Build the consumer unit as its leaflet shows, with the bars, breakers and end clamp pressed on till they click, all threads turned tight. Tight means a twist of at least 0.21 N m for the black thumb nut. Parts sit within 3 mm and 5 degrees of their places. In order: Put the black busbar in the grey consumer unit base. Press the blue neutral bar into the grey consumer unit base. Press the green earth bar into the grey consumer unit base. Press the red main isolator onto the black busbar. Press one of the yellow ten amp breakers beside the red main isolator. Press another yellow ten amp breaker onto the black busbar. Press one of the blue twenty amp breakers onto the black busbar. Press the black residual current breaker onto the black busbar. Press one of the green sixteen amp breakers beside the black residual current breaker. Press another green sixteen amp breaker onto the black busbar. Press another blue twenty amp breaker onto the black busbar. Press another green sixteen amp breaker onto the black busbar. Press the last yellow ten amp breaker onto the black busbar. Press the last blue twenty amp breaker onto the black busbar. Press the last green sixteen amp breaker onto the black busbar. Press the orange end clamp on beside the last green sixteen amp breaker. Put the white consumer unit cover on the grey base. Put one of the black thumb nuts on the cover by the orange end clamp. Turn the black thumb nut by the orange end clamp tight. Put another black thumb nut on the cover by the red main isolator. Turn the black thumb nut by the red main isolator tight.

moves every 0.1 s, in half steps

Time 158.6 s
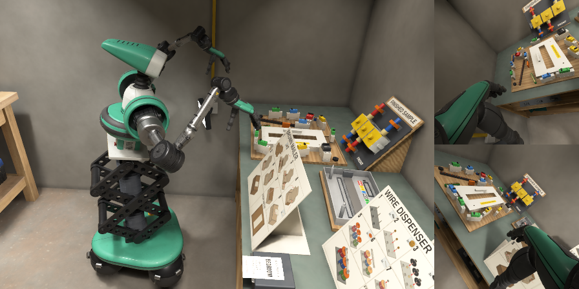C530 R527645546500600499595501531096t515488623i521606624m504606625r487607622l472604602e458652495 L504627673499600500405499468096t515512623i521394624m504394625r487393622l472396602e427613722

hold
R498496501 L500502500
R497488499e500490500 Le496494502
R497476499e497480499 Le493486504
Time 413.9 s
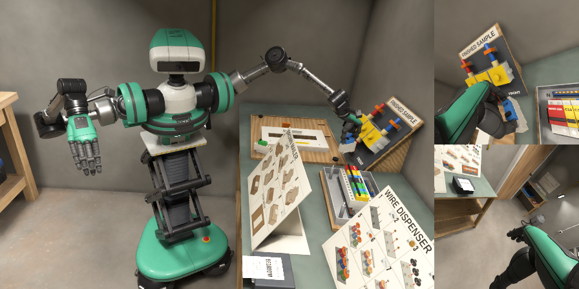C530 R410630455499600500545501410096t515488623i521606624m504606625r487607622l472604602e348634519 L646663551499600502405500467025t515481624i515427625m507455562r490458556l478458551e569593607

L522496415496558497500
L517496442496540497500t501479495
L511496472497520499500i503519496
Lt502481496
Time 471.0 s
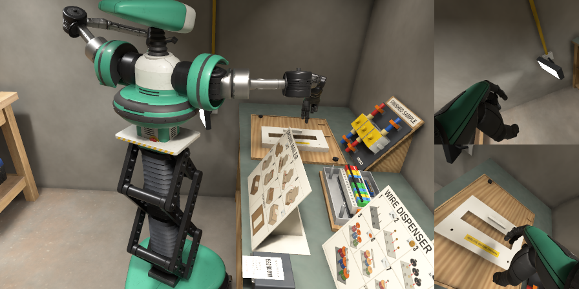C530 R610663610496597478515523596072t515504625i524590626m506590625r490541566l479539560e572591526 L426624666500600500514500401038t515490624i516417626m507456574r490459566l479461559e350557613

B542519510
B540518509
B536517508
B531515508
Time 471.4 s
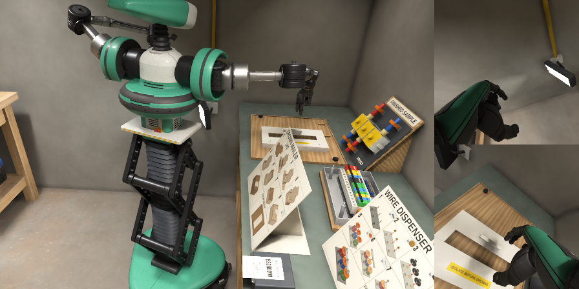C530 R609663633497597477512523597072t515504625i524590626m506590625r490541566l479539560e573591547 L423625684500600500517500401038t515490624i516417626m507456574r490459566l479461559e348558629

B526512507
B520509505
B514506503
hold
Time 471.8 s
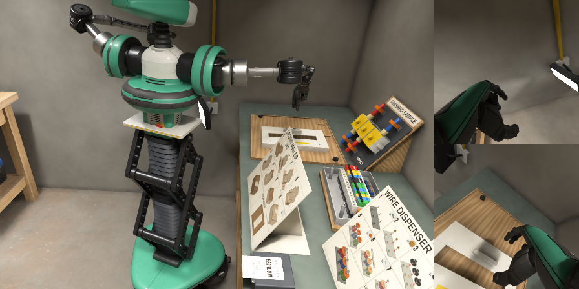C530 R607663645497597477511523597072t515504625i524590626m506590625r490541566l479539560e573591559 L421625693500600500519499402038t515490624i516417626m507456574r490459566l479461559e347558637

hold
hold
hold
hold
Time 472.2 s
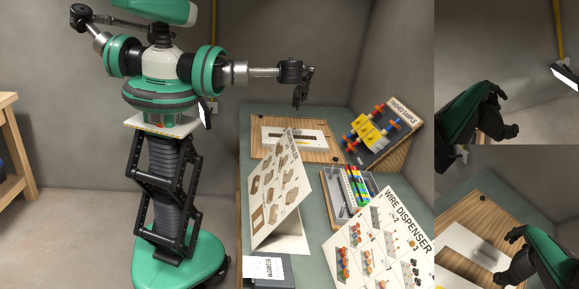C530 R607662645497597477511523597072t515504625i524590626m506590625r490541566l479539560e573591559 L421624692500600500519500402038t515490624i516417626m507456574r490459566l479461559e347557637

hold
hold
hold
hold
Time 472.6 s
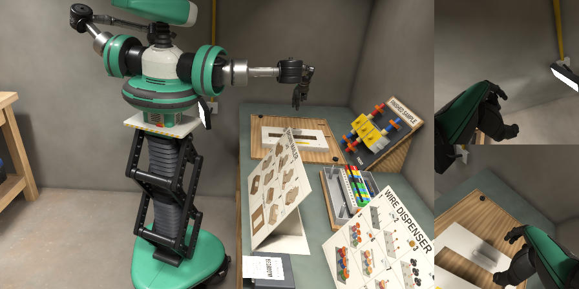C530 R607663646497597477511523597072t515504625i524590626m506590625r490541566l479539560e573591559 L421625693500600500519500402038t515490624i516417626m507456574r490459566l479461559e347558637

R499516498
R500538500
R499564503
R498582505
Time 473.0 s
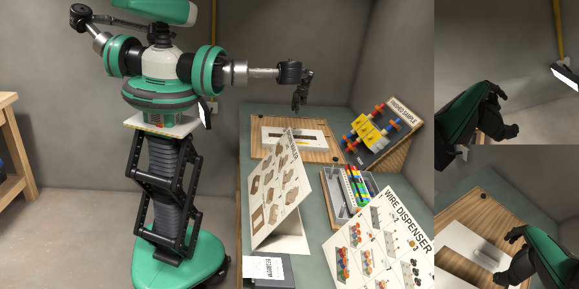C530 R607669645497597477511523597072t515504625i524590626m506590625r490541566l479539560e573593561 L421625693500600500519500402038t515490624i516417626m507456574r490459566l479461559e347557637

R499588503
R498584501502498499500
R500564500
R498542501
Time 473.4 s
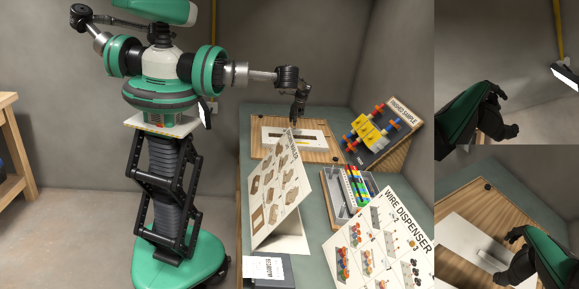C530 R607686646497597478510523597072t515504625i524590626m506590625r490541566l479539560e572600566 L421625693500600500519500402038t515490624i516417626m507456574r490459566l479461559e347558637

R499518503
R500506500
hold
hold
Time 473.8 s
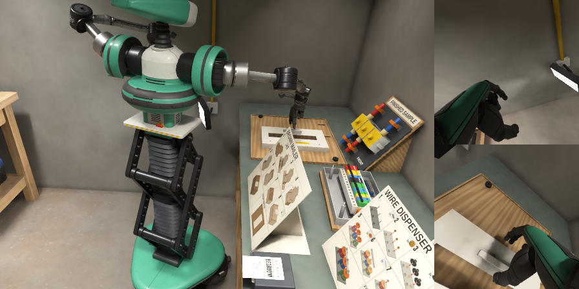C530 R607689646497598478510522597072t515504625i524590626m506590625r490541566l479539560e571602567 L421625693500600500519500402038t515490624i516417626m507456574r490459566l479461559e347557637

R500516500e497498513
R500534500e495510516
R501540502
R500538500
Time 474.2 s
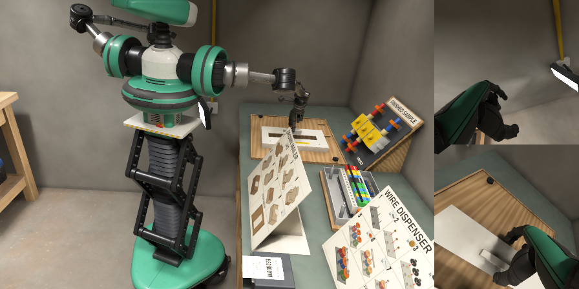C530 R607695646497597478510522597072t515504625i524590626m506590625r490541566l479539560e570604570 L421625693500600500519500402038t515490624i516417626m507456574r490459566l479461559e347558637

R500522500499500498500
hold
hold
hold
hold
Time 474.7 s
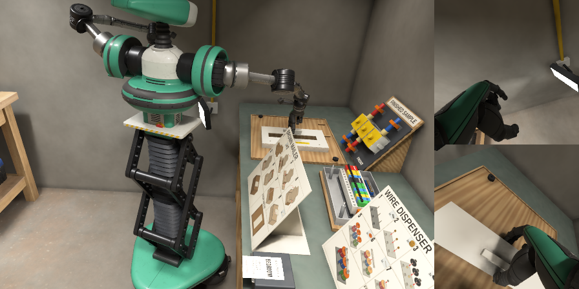C530 R607697646498597477510523597072t515504625i524590626m506590625r490541566l479539560e570605571 L421625693500600500519500402038t515490624i516417626m507456574r490459566l479461559e347558637

Rt500501500i500498500m500497500
Rt500507500i500492500m500492500
Rt500510500i500489500m500489500
Rt500509500i500496500m500495500
Rt500501500i500499500r500500499
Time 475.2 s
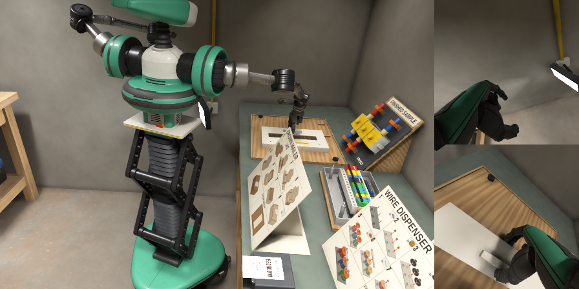C530 R607697646498597477510523597057t515511625i524583626m506583626r490541566l479539559e570605571 L421625693500600500519500402038t515490624i516417626m507456574r490459566l479461559e347558637

Rt501521497i499490499m500490497r500500498l500500498
Rt503542489i498478497m499479494r500500497
Rt505551481i498473494m499474491r500500497l501500497
Rt504546484i498476495m499477493r500500497
Rt504545485i498473494m500474493r500500497l501501497
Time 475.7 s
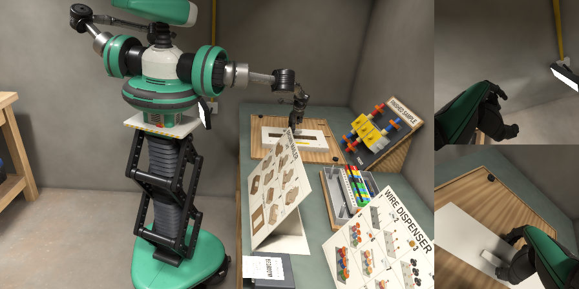C530 R607697646498598478510522597052t515514625i523581625m506581625r490540562l479539556e570605570 L421625693500600500519500402038t515490624i516417626m507456574r490459566l479461559e347558637

Rt503536490i499478496m500479495r500500497
Rt502528494i499482498m500483497r500500497l500500498
R500498500498500501500t501520497i499487499m499487498r500501497l500500498
Rt501513498i499491499m499491499l500500498
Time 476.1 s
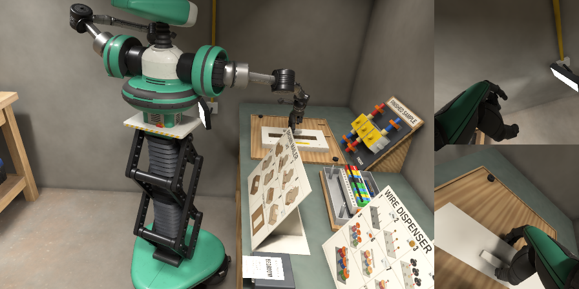C530 R607697646498598478510522597053t515513625i524581626m507581625r490541559l479540554e570605570 L421625693500600500519500402038t515490624i516417626m507456574r490459566l479461559e347558637

R500496500t500510499i499493499m499492499r500501497l500501498
R500478500t500508499i499494499m500494499
R500452500t500510499r499501499l500501499
R504418494500504500500t501517498i500492499m500492498
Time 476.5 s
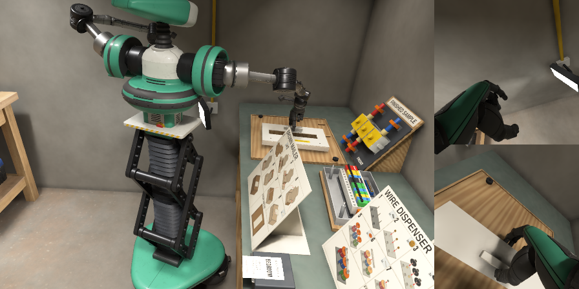C530 R607691646498598478510522597055t515511624i523580625m506580625r490542557l478541552e571603569 L422625693500600500519500402038t515490624i516417626m507456574r490459566l479461559e347558637

R503394485498508501500t502526496i499488499m500488498
R512382467498516501500t502531494i499485498m499485497r500501500
R520384452498522501500t502530494r500501499e510452432
R531404428498534501500t501527495m499486497
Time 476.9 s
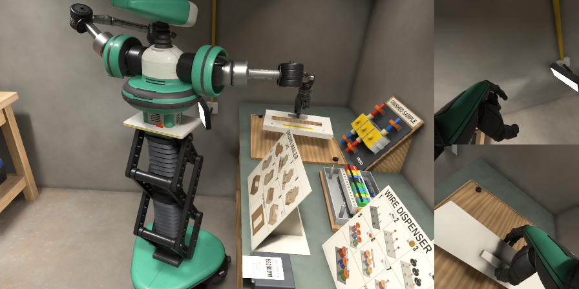C530 R610672640496598478520522596053t515512624i524580625m506580626r490543557l478541552e573594556 L421625693500600500519500402038t515490624i516417626m507456574r490459566l479461559e347558637

R538430411499544503500t501524496i499487498m500487497l500501499
R546464391499552503500t501522497i499488499m500488498
R549484385498556501500t501519498i499490499m500489498
R551496380498558501500t501517498m500490498
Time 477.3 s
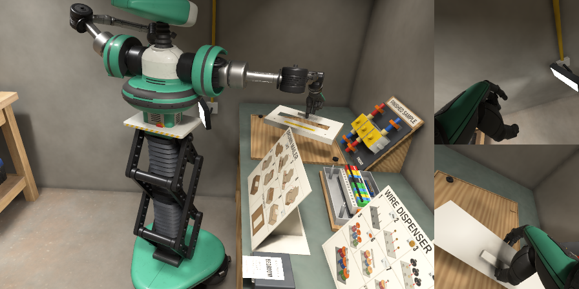C530 R619662617488598482556522580054t515512625i524580625m506580626r490543556l478542551e572592537 L422625693500600500519500402038t515490624i516417626m507456574r490459566l479461559e347557637

R552498382498560501500t500516498i499491499m500491498
R551498380499560503500t500517498
R549498381499558503500t501521497i499489499m499489498
R549498381498558501500t501522497
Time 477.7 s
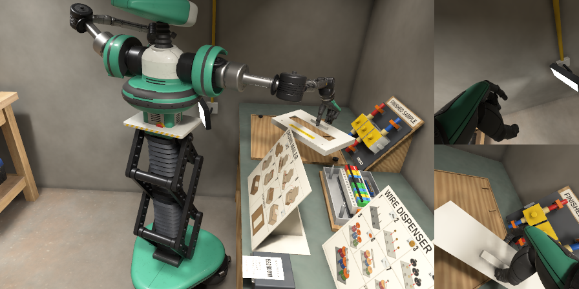C530 R630662593481598489583522551054t515512625i524580625m506580626r490543556l478542551e567594522 L422625693500600500519500402038t515490624i516417626m507456574r490459566l479461559e347557637

R551498380498558501500m500488497e476512456
R551498380498558501500e478510462
R549498381499558503500t500521497m500489498e484510472
R547498382498558501500
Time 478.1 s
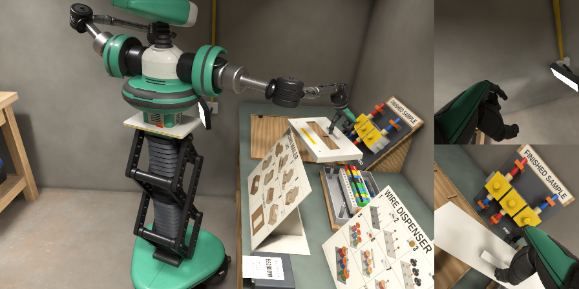C530 R639663572478598497596522518053t515512625i524580626m507580626r490543556l478542551e562596514 L422625693500600500519500402038t515490624i516417626m507456574r490459566l479461559e347558637

R545496390498554501500
R536496412498544501500t501520498i500490499
R525496440498530501500t501519498m500490498
R512496471498516501500t501518498
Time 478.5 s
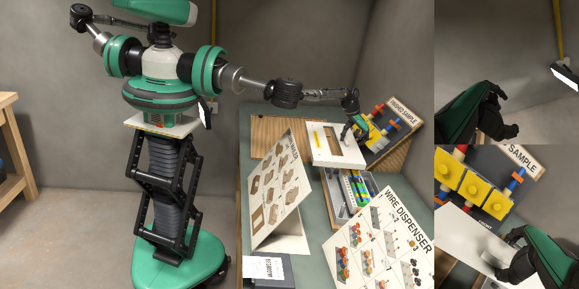C530 R647663553478598503596522485054t515511625i524580626m507580626r490543556l478542551e561596512 L422625693500600500519500402038t515490624i516417626m507456574r490459566l479461559e347558637

R504496491t501521497m500489498
Rt501522496i499489498m499488497
Rt501523496
Rt501522496
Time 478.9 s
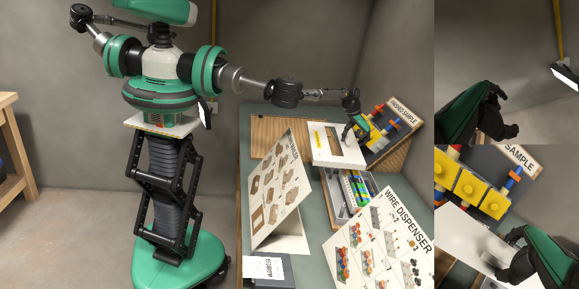C530 R647662553478598503596522484053t515512625i524580625m506580625r490543556l478542551e561596512 L422625693500600500519500402038t515490624i516417626m507456574r490459566l479461559e347558637

Ri499489499
R498496501501500502500
R496496502
Rt501520497m500489498
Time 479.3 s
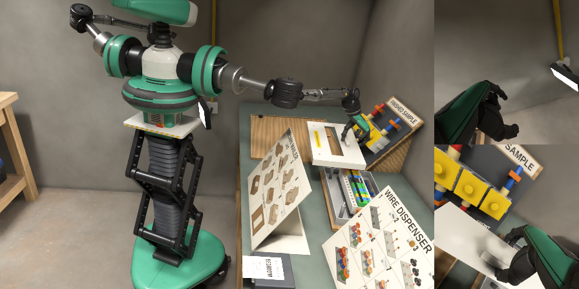C530 R647662553478598503596522484053t515512624i524580625m506580625r490543556l478542551e561596512 L422625693500600500519500402038t515490624i516417626m507456574r490459566l479461559e347558637

hold
Rt501519498i499490499m500490498
hold
Rt501518498i499491499 B498499500
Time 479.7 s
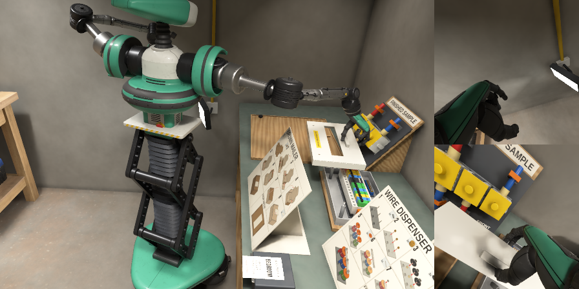C530 R647662553478598503596522484054t515511624i524580625m507580626r490543556l478542551e561596512 L422625693500600500519500402038t515490624i516417626m507456574r490459566l479461559e347558637

Rt501521497i499490499 B492496500
Rt501522497i499489499m499489498 B482492500
Rt501523497 B472487500
B464484500
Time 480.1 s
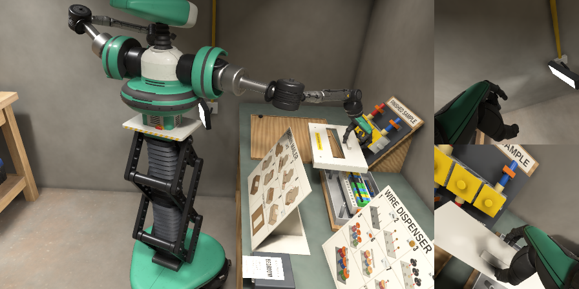C530 R647662545478598503596522484053t515512625i524580625m506580626r490543556l478542551e561596505 L422625685500600499519499402038t515490624i516417626m507456574r490459566l479461559e347558630

Rt501522497 B458481500
B453479500
Rt501520497m500489497 B451478500
B452478500
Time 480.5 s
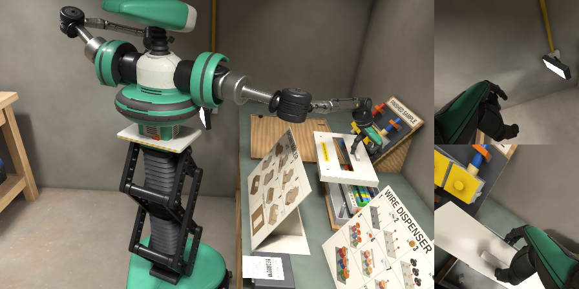C530 R647662523478597503596522484053t515512625i524580626m506580626r490543556l478542551e561596485 L422625663500600500519500402038t515490624i516417626m507456574r490459566l479461559e348558610

B455479500
B459481500
B465484500
Rt501522497 B473488500
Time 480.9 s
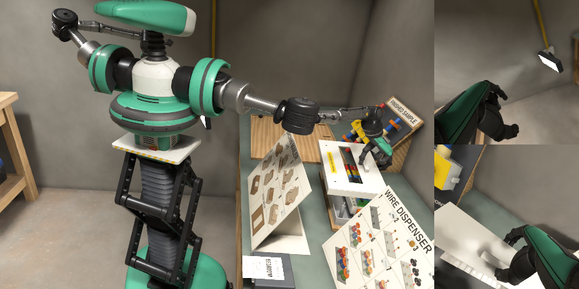C530 R648663506478597504596522484053t515512625i524580626m506580625r490543556l478542551e561596466 L422624646500600500519500402038t515490624i516417626m507456574r490459566l479461559e348558591

B482492500
R499496507499500503500 B491496500
hold
hold
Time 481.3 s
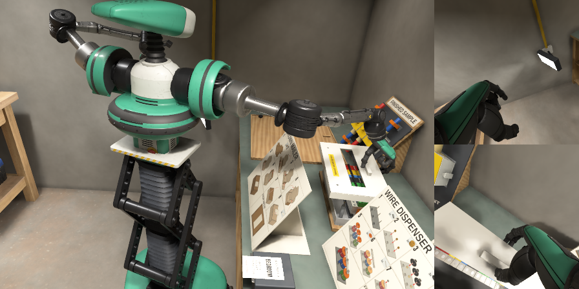C530 R648662501478597504596523484053t515512625i524580626m506580625r490543556l478542551e562596461 L422624641500600500519500402038t515490624i516417626m507456574r490459566l479461559e348558586

hold
hold
hold
R511512495
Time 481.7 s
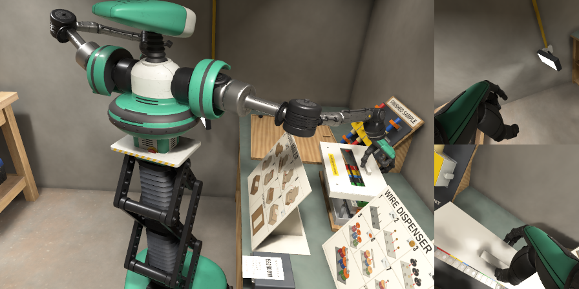C530 R648663502477597504596523484053t515512625i524580626m506580625r490543556l478542551e562596461 L422625642500600500519500402038t515490624i516417626m507456574r490459566l479461559e348558586

R524532499498500501500
R540556500496498500500
R547566501493498499500
R539560498495498498500
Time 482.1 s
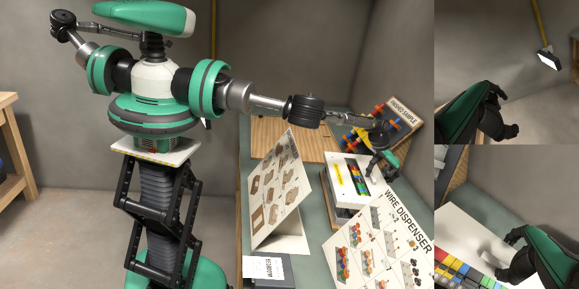C530 R656675501477597500596522484053t515512625i524580626m506580625r490543556l478542551e567595471 L422625642500600500519500402038t515490624i516417626m507456574r490459566l479461559e348558586

R523544497
R507522496499500498500
R501504497
hold
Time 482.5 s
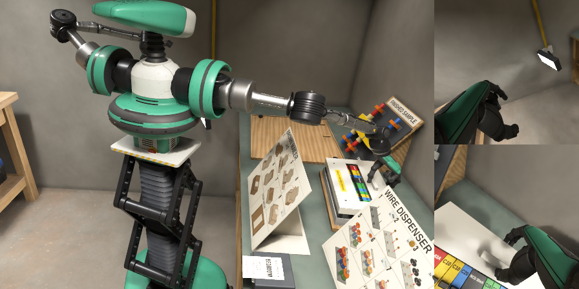C530 R658679501479598500597521484053t515512625i524580626m506580625r490543556l478542551e570595478 L422625642500600500519500402038t515490624i516417626m507456574r490459566l479461559e348558586

hold
R499502503
R500508504
R499510503
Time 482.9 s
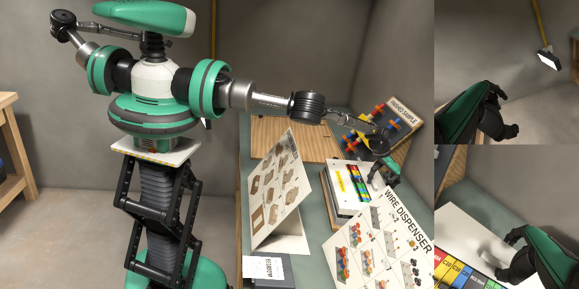C530 R658681501479598500597521484053t515512625i524580626m506580625r490543556l478542551e570595478 L422625642500600500519500402038t515490624i516417626m507456574r490459566l479461559e348558586

R498508501
R498508501
R498508501
hold
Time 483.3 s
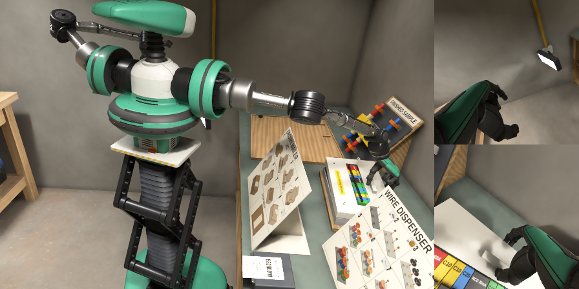C530 R658683501479598500596521484053t515512625i524580626m506580625r490543556l478542551e571596480 L422625642500600500519500402038t515490624i516417626m507456574r490459566l479461559e348558586

R500500500
hold
hold
R499506503501500502500
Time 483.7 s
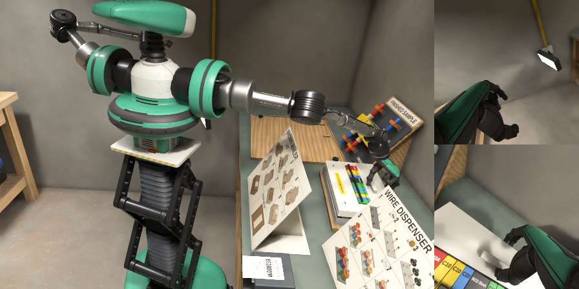C530 R658683501479598500596521484053t515512625i524580626m506580625r490543556l478542551e571596480 L422625642500600500519500402038t515490624i516417626m507456574r490459566l479461559e348558586

R500514504
R500514504
R498508501501502502500
R498502501
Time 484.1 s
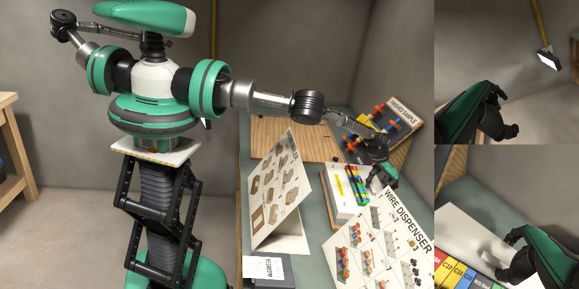C530 R658686502478597500596522484053t515512625i524580626m506580625r490543556l478542551e572597483 L422625642500600500519500402038t515490624i516417626m507456574r490459566l479461559e348558586

R498500501501500502500
hold
R500498500
hold
